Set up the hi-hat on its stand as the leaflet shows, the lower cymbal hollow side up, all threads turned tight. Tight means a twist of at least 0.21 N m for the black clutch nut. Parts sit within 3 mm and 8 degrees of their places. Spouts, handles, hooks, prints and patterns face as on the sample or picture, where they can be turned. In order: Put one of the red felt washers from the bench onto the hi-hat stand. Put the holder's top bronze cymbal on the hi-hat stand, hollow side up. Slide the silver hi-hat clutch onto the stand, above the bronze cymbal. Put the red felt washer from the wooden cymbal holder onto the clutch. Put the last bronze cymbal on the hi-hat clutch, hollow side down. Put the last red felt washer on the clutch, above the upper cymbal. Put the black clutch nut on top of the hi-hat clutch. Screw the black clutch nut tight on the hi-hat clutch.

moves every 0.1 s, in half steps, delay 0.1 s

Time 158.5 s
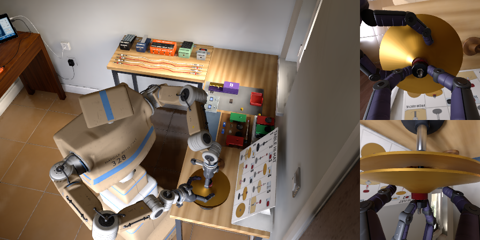C550 R522826421574545550444500583085t500448646i500550646e427776355 L526818424499600500550500587022t500520645i500481646e508735477

L499498503499612498500t500482493
L499498503500614500500e499502498
L499498503500614500500e501506497
L501498502500612500500e501504497
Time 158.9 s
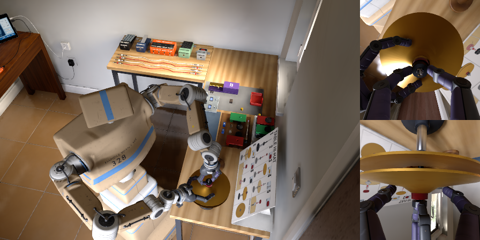C550 R522826421574545550444500583085t500448646i500550646e427776355 L526818424500600500598500522022t500520645i500481646e508735477

L499498503500614500500e499502498
L499498503500614500500t500483493i500527488
L499498503500616500500e498502496
L499498503500616500500
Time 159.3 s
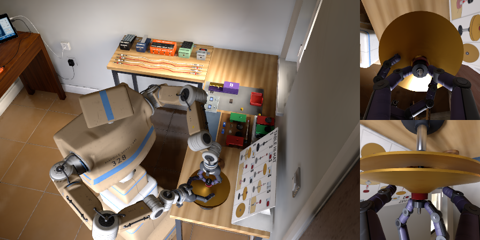C550 R522826421574545550444500583085t500448646i500550646e427776355 L526818424500600500581500442022t500520645i500481646e508735477

L501498502500614500500t500488496i500519493e501504497
L502498504500614500500t500487496i500521492e501504497
L502498504500606500500t500485494i500523490e501504497
L499498503500590500500t500483493i500526488
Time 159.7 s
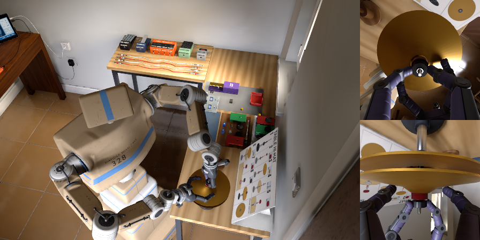C550 R522826421574545550445500583085t500448646i500550646e427776355 L527818424500600500505500400023t500520646i500481646e508735477

L499498503500566500500t500483493i500525489
L499498503500544500500t500484494e501504497
L499498503500532500500
L499498503500526500500i500524490
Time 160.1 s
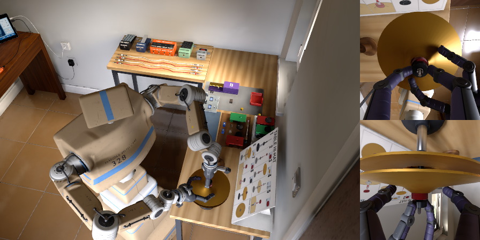C550 R522826421574545550445500583085t500448646i500550646e427776355 L526818424500600500469501405023t500520645i500481646e508735477

L499498503500524500500
R499498503500500500500 L499498503500494500500
hold
hold
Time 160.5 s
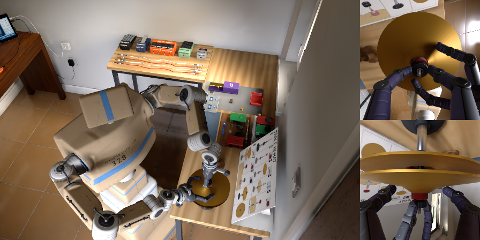C550 R522826420575545549445500583087t500448646i500551647e427776355 L527818424500600501466501406022t500520645i500481646e507735477

hold
hold
Lt500491497i500515495
L499498503t500498499i500503499
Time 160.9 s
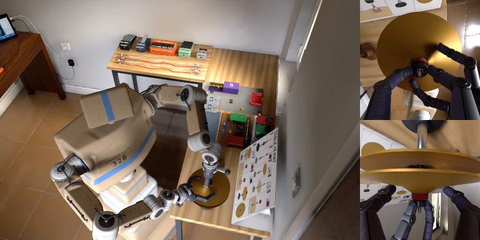C550 R523825421575544550445500583088t500447646i500552647e427776355 L527818424500600501467501406022t500520645i500481646e507734477

Lt500502500i500498500
Lt500504500i500496500
Lt500508500i500492500
Lt500510500i500489500
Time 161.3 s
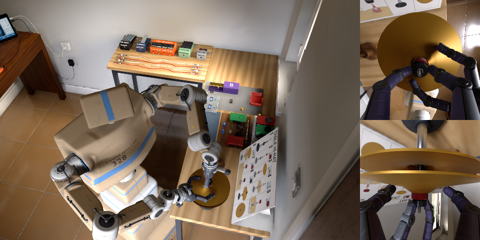C550 R522825421575544550445500583088t500447646i500552647e427776355 L527818424500600501467501406029t500523646i500478647e507734477

Lt500506500i500492500
Li500496500
R499496503 L497492504t500508500i500492500
R499484503 L497474504
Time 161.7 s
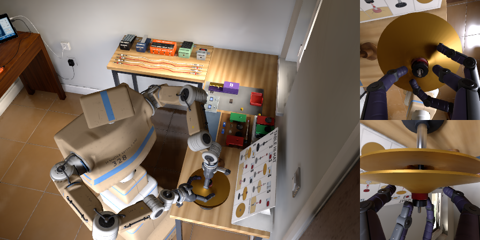C550 R522825421574545550445500583088t500447646i500552647e427775355 L527817424500600501467501406047t500532646i500468647e507734477

R496470502 L496456511
R493464499t500499500i500501499 L486452527498500501500
R485466492 L474456548
R468474480i500501500 L464466573
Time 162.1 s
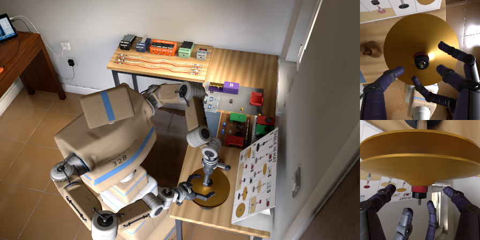C550 R522820420574545550445500583088t500447646i500552647e425771353 L525809427500600500467500406059t500539646i500463647e507728484

R448480465e454484464 L457474585
R428482452e431480453 L454478589
R419482448 L459482577501498502500
R419484448 L470486557
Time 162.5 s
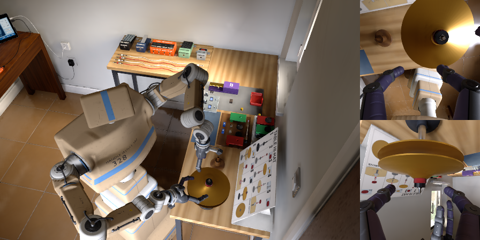C550 R510816412575545549445500584090t500447646i500553647e411768344 L517804445501600499467499406060t500539646i500463647e510722503

R429486454 L482490535501500502500
R446490466 L491496518
R465492479
R485496492
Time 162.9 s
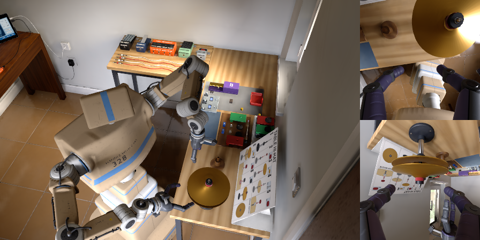C550 R496814403575545549445500583090t500447646i500553647e398767339 L513803451500600499467499406060t500539646i500463647e511722507

hold
R499498503
hold
hold
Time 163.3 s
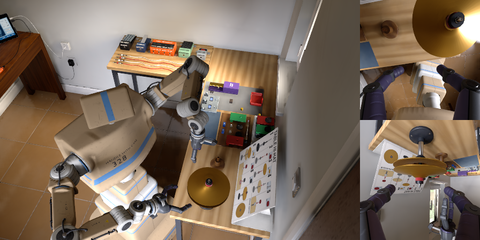C550 R495814403574545550445500583090t500447646i500553647e397767339 L514803451500600499467499406060t500539646i500463647e511722507

hold
hold
hold
hold
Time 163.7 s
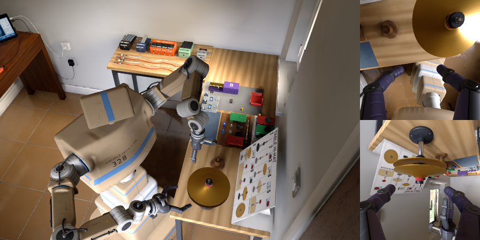C550 R495813403574545550445500583090t500447646i500553647e397767339 L514803451500600499467499406060t500539646i500463647e511722507

hold
hold
hold
hold
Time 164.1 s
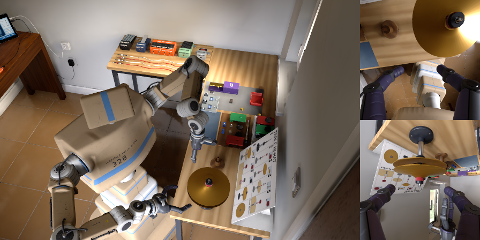C550 R495813403574545550445500583090t500447646i500553647e397767339 L514803451500600499467499406060t500539646i500463647e511722507

done
